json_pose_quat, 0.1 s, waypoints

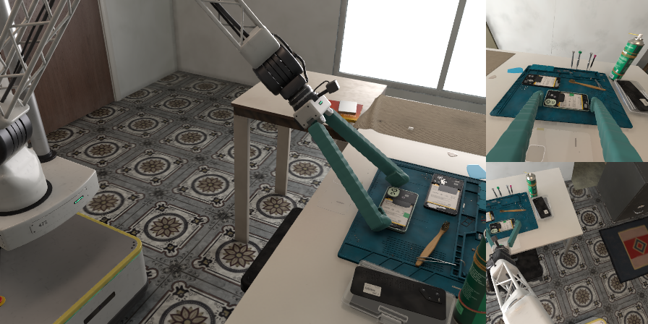R 1111 289 26, 76 -1 -65, -1 -100 0, 169. Camera 1198 -592 639, -41 74 -53, 87 49 0
{"arm": {"position": [1.111, 0.289, 0.026], "rotation": [0.001, 0.909, -0.003, 0.417], "gripper": 0.169}}

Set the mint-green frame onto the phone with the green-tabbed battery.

{"arm": {"rotation": [0.003, 0.909, -0.004, 0.417], "gripper": 0.173}}
